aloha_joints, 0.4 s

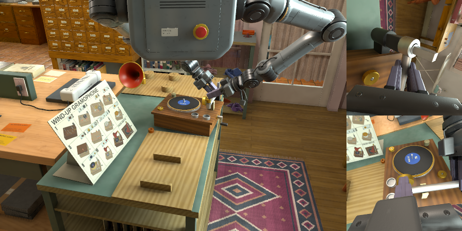R joints 38 76 -105 124 8 4 35, 274 -161 187, 33 78 -53, 92 -39 -1, 0. L joints 61 -6 -102 51 -40 22 -56, 408 -214 132, -28 -66 -70, -27 -64 72, 17. Torso joints 655. Base. Camera -1010 66 798, 87 -3 -49, -4 -100 -1
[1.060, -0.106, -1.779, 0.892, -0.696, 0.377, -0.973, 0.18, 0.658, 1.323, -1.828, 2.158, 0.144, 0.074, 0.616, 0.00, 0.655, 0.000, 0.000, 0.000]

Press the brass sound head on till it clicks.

[1.047, -0.109, -1.788, 0.883, -0.691, 0.366, -0.977, 0.00, 0.638, 1.301, -1.833, 2.130, 0.161, 0.077, 0.606, 0.00, 0.653, 0.000, 0.000, 0.000]
